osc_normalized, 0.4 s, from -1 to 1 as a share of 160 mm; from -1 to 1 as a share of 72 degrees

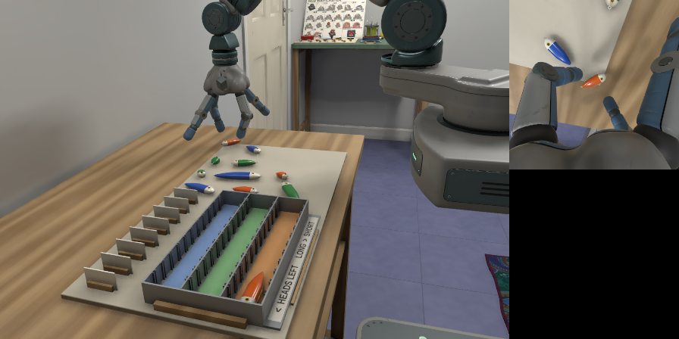R 593 -148 51, -1 -2 -100, 86 -51 0, 55, tips 0 -38 158, 124 0 138, 0 37 158, -124 0 138. Base. Camera 235 796 370, 28 -88 -39, -96 -29 -4

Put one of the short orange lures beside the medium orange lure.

[-0.018, -0.036, 0.004, -0.022, 0.006, 0.480, 0.17, 0.000, 0.000, 0.000, 0.000, 0.000, 0.000, 0.000, 0.000, 0.000, 0.000, 0.000, 0.000, 0.000, 0.000, 0.000]
